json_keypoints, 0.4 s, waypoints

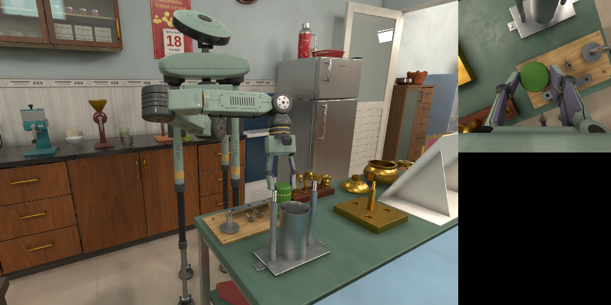R 603 165 105, 33 -4 -94, -13 -99 0, 55. Base. Camera 1262 -141 397, -94 20 -26, 21 98 -1
{"arm": {"points": [563.2, 170.5, 218.6, 607.9, 202.3, 105.5, 598.0, 127.9, 105.5]}, "base": [0.0, 0.0, 0.000]}

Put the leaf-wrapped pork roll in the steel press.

{"arm": {"points": [583.2, 161.0, 306.5, 628.1, 186.6, 193.3, 616.6, 121.7, 193.3]}}
